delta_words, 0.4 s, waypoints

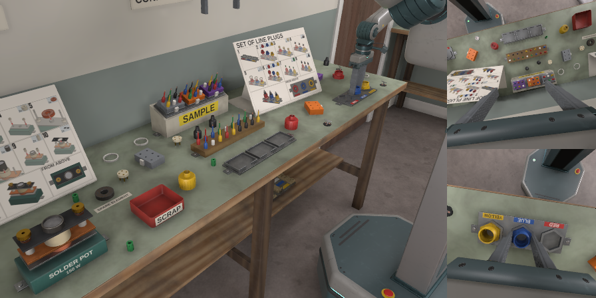R 595 622 1554, 0 100 0, -70 0 -72, 49. L -8 225 1281, 0 100 0, -75 0 -66, 128. Base. Camera 651, 0 52 86, 100 0 0

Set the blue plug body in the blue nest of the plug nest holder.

R down 1 near 1 open 14 L right 0 tipaway 0
